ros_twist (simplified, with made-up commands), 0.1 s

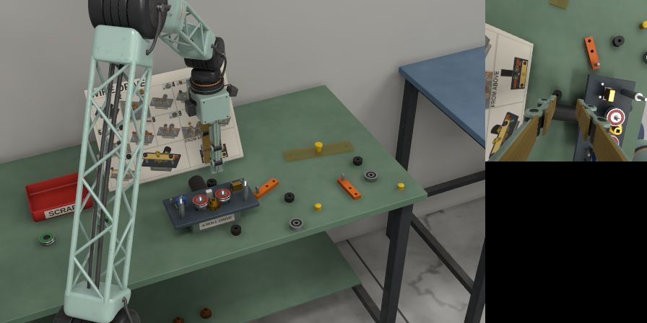R 589 -430 113, -2 1 -100, -100 -3 2, 45. Base. Camera -893 1 1298, 75 -26 -61, -36 -93 -4

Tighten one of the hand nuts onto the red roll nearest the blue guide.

twist: {linear: {x: 0.067, y: -0.004, z: -0.122}, angular: {x: 0.03, y: 0.04, z: -0.14}}
gripper: {position: 0.045}
cmd_vel: {linear: {x: 0.000, y: 0.000}, angular: {z: 0.00}}
